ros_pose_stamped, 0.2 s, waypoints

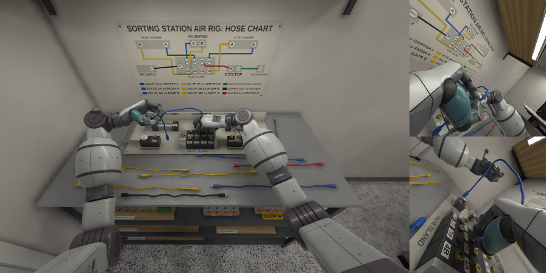R 758 22 77, 39 46 -80, 0 87 49, 0, tips 20 53 151, 33 66 154, 9 73 155. L 649 176 241, -33 -92 -21, -91 37 -21, 0, tips 24 -47 134, 28 -65 136, 9 -56 78. Base. Head 0 45. Camera 116 -1 664, 71 0 -70, 0 -100 0
right_pose: {position: {x: 0.7579, y: 0.0217, z: 0.0766}, orientation: {x: 0.049, y: 0.947, z: 0.251, w: 0.194}}
right_gripper: {position: 0.0000}
right_thumb: {thumb_x: 0.0196, thumb_y: 0.0528, thumb_z: 0.1508}
right_index: {index_x: 0.0334, index_y: 0.0656, index_z: 0.1539}
right_middle: {middle_x: 0.0089, middle_y: 0.0732, middle_z: 0.1545}
left_pose: {position: {x: 0.6489, y: 0.1762, z: 0.2410}, orientation: {x: 0.377, y: -0.679, z: 0.418, w: 0.472}}
left_gripper: {position: 0.0000}
left_thumb: {thumb_x: 0.0240, thumb_y: -0.0467, thumb_z: 0.1336}
left_index: {index_x: 0.0278, index_y: -0.0647, index_z: 0.1357}
left_middle: {middle_x: 0.0089, middle_y: -0.0556, middle_z: 0.0783}
base: {forward: 0.0000, left: 0.0000, turn_left: 0.000}
head: {pan: -0.001, tilt: 0.785}

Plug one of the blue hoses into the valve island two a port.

right_pose: {position: {x: 0.7597, y: 0.0240, z: 0.0614}, orientation: {x: 0.049, y: 0.950, z: 0.243, w: 0.188}}
right_thumb: {thumb_x: 0.0247, thumb_y: 0.0727, thumb_z: 0.1427}
right_index: {index_x: 0.0307, index_y: 0.0557, index_z: 0.1499}
right_middle: {middle_x: 0.0082, middle_y: 0.0570, middle_z: 0.1477}
left_pose: {position: {x: 0.6518, y: 0.1768, z: 0.2409}, orientation: {x: 0.376, y: -0.679, z: 0.418, w: 0.472}}
left_thumb: {thumb_x: 0.0280, thumb_y: -0.0691, thumb_z: 0.1201}
left_index: {index_x: 0.0329, index_y: -0.0435, index_z: 0.1202}
left_middle: {middle_x: 0.0089, middle_y: -0.0555, middle_z: 0.0790}
base: {forward: -0.0001, left: -0.0001, turn_left: 0.000}
